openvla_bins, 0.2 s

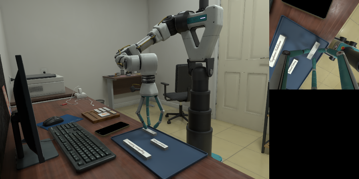R 71 168 801, 5 98 19, 82 -15 55, 34, tips 0 -23 199, 20 12 199, -21 12 199. Base. Camera 355, -5 -98 -18

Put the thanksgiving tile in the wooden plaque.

128 130 128 128 128 129 51 128 128 128 129 128 128 128 128 128 128 128 128
